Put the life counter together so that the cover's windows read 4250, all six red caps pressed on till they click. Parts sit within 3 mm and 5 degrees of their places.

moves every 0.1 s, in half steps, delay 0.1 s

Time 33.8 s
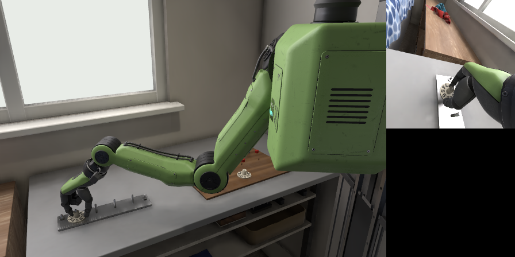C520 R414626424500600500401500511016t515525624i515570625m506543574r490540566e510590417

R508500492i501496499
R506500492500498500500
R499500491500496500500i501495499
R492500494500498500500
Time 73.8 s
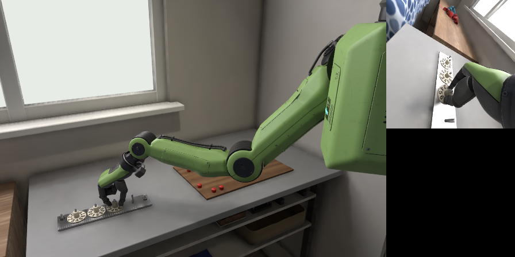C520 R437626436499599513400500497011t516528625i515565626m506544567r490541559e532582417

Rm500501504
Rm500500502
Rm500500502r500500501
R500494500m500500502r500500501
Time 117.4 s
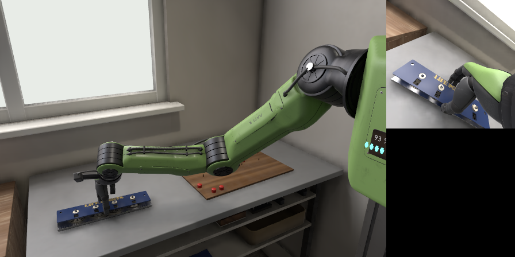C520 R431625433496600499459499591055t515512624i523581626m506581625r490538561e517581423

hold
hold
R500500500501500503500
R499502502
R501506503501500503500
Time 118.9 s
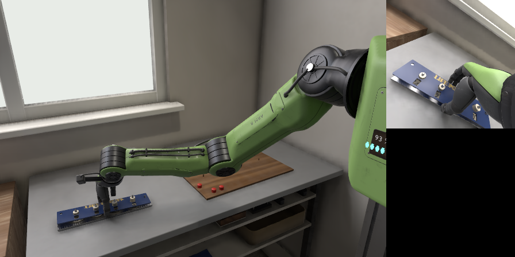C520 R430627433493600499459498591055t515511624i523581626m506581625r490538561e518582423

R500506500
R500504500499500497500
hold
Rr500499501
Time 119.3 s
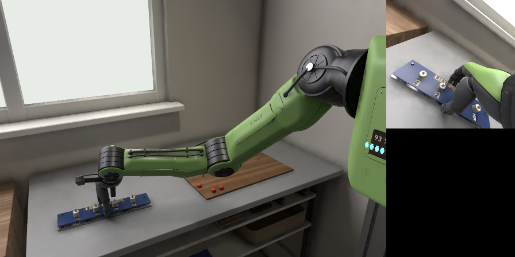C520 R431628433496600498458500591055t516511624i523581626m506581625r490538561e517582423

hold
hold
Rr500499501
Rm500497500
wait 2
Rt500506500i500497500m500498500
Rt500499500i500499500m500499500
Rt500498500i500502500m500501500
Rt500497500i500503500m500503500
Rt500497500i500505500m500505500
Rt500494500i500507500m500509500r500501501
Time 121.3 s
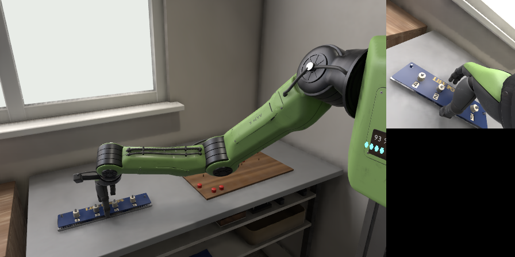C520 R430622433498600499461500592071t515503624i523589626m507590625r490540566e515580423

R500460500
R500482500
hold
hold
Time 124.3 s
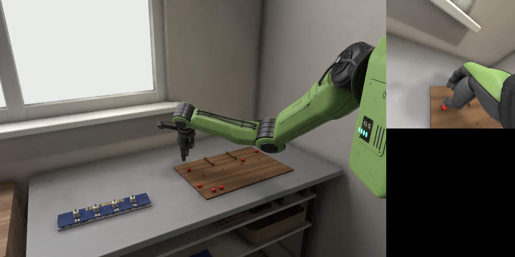C520 R494616502500600500510500600027t515526624i523567625m506568625r490540566e563579455

B494500422
B494500426
B495500431
B496500437
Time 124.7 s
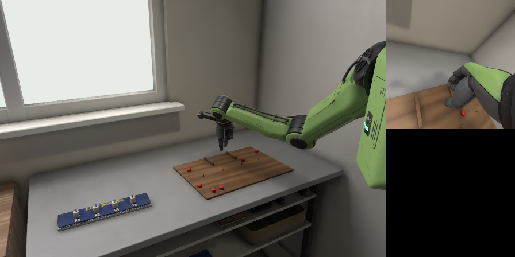C520 R534616523500600500532500595027t515526624i523567625m506568625r490540566e589579462

B496500445
R498500499 B496500453
B497500463
R498498499 B498500473
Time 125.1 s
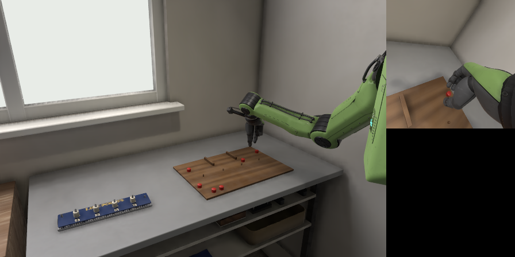C520 R564616532500600500548500588027t515526624i523567625m506568625r490540566e609579462

B499500483
R496500498500498500500
hold
hold
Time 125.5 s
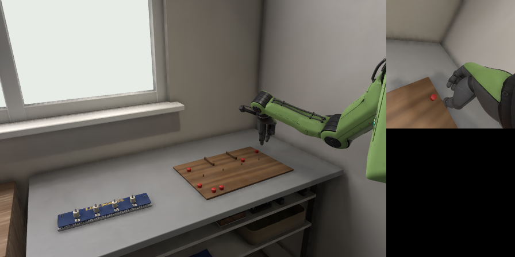C520 R575616534500600500552500585027t515526624i523567625m506568625r490540566e616579461

hold
hold
R500500500
hold
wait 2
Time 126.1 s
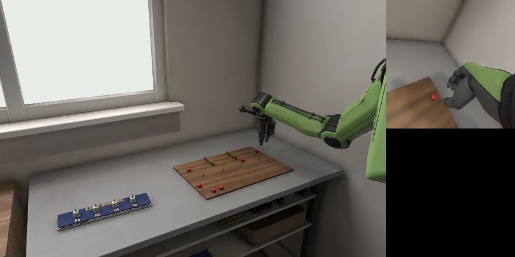C520 R574616533500600500552500586027t515526624i523567625m506568625r490540566e615579461

hold
hold
R502500501
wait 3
R488514502500488500500
R476530505500474500500
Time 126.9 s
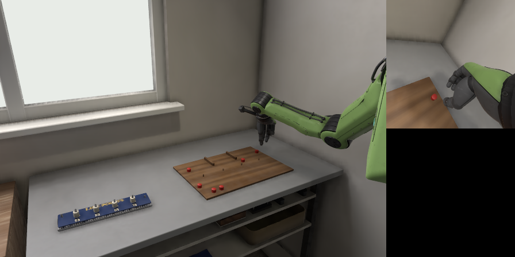C520 R574617534500600500549500587027t515526624i523567625m506568625r490540566e615579461

R472542504500472500500
R479542504500476500500
R486536503502482501500
R493524501502490501500
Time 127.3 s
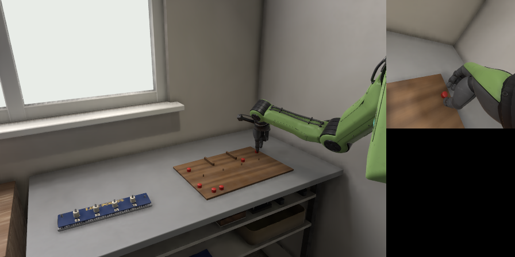C520 R569626535500600500533500594027t515526624i523567625m506568625r490540566e614582459

R498512499
hold
R500500500500500500500
hold
Rt500504500i500497500m500496500
Rt500505500i500496500m500495500
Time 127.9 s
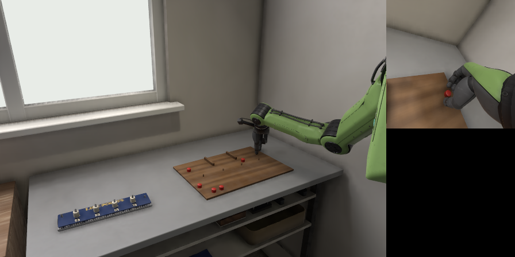C520 R569627535500600500532500595027t515526624i523567625m506568625r490540566e615582458

Rt500505500i500496500
Rt500505500i500496500m500495500
Rt500504500i500496500m500495500
Rt500504500i500496500m500495500
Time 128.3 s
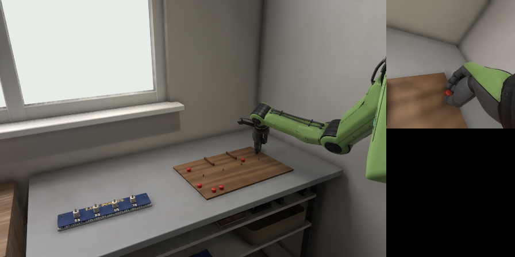C520 R569627535500600500532500595015t515532624i523562625m506562625r490540566e615582458

Rt500505500i500496500m500495500
Rt500500499i501500500m500495500
Rt500502500i500499500m500499500
Rt501511496i499495498m499496497r500500499
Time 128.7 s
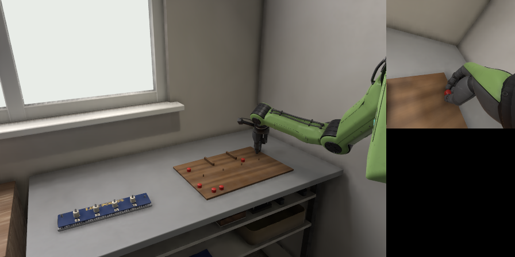C520 R569627535500600500532500595010t515534625i524560626m507558626r490540566e615582458

Rt502520493i498491497m499493496r500500497
Rt501517494i499492497m499494496
R498496499t502517494i498491497m500493497r500500497
R498474499500506500500i498490496r500500497
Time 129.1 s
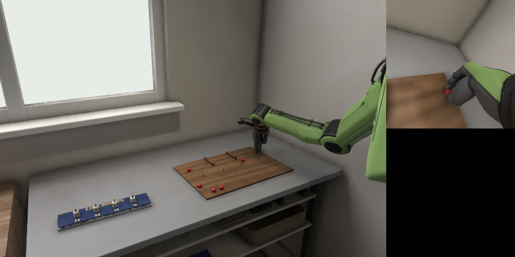C520 R569627535500600500532500595006t515537624i524560625m506556624r490540563e615582458

R497448497500510500500t502517494
R485434485500504500500i498489496r500500497
R471438470500494500500t502518493r500501497
R458464456500482500500t502519492m500492496
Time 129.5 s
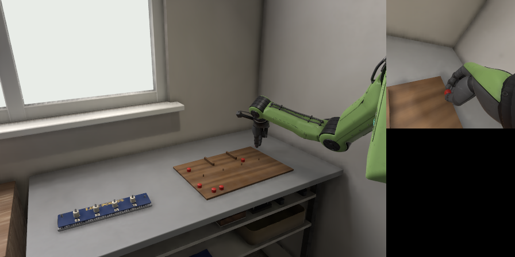C520 R567616533500600500535500594006t515537624i524560625m506556624r490540560e613581460

R450490448498472499500t503522491i498487495r500501498
R448504448498466499500t503523491i497486495m499490495r500501498
R448504450500466500500
R449504450500468500500r500501499
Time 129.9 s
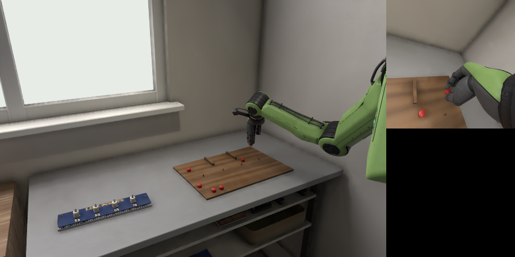C520 R557614522500600500515500599006t515537624i524560625m506556624r490542557e612585455

R452504454500470500500t502522491r500501499
R461502464500476500500
R472502475500484500500
R484502487500492500500
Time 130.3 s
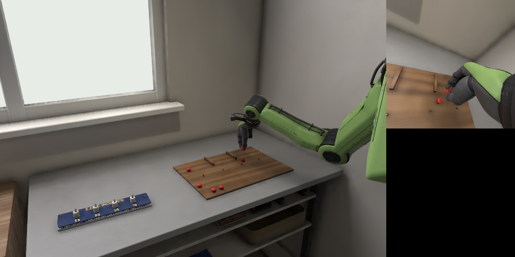C520 R548614514500600500495500600005t515538624i523561625m505556624r490543556e610589451

hold
R498500499500500500500
hold
hold
B502500505
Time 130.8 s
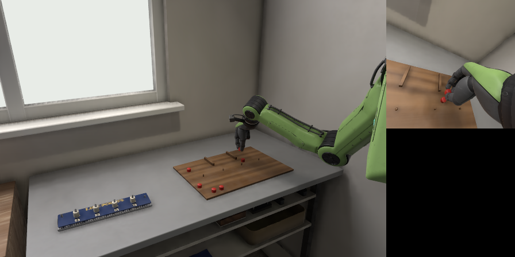C520 R547614513500600500492500600005t515538624i523561625m505556624r490543556e610589451

B506500515
B511500527
R496502498 B516501538
R496502498 B520501548
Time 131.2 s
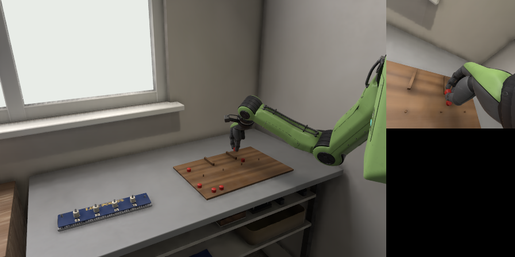C520 R536614511500600500487500599005t515538624i523561625m505556624r490543556e599589453

B524501556
R498500499500500500500 B527502564
Rt502521491i498484494 B529502571
R496500498 B531502575
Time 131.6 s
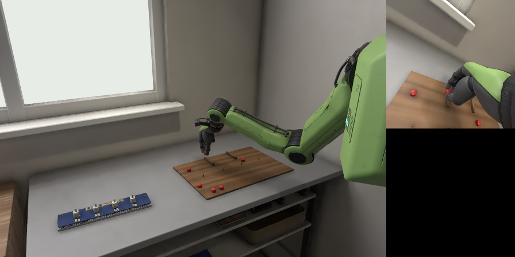C520 R500615500500600500470500595005t515538624i523561625m505556624r490543556e571589454

B533502578
B534503582
Rm500494497 B534503582
B534503579
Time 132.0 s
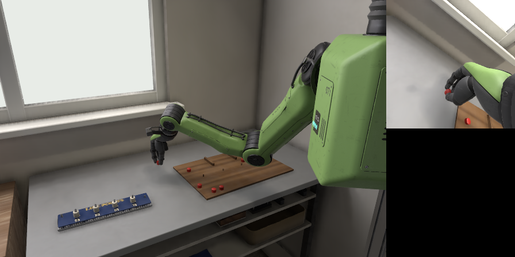C520 R461615481500600500451500587004t514538623i525560625m505554624r490543556e544589451

B533502576
B531502572
B528502568
B525502561
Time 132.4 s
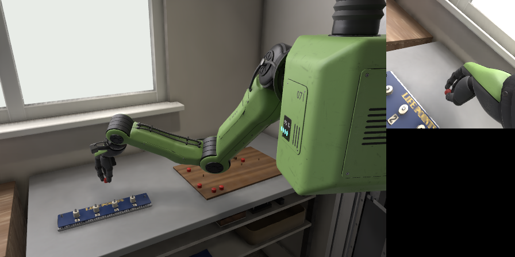C520 R420615446500600500431500572004t513538623i525560625m505555624r490543556e504589436

B522501552
Rt505520492i495484494 B518501542
B513501532
R502498501 B509501522
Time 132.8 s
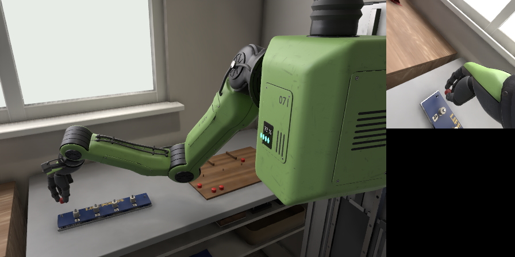C520 R400615422500600500421500561004t514538623i524560626m505555624r490543556e487589426

R504498502 B505501511
R503500503
R501500503
Ri498482492m501495498
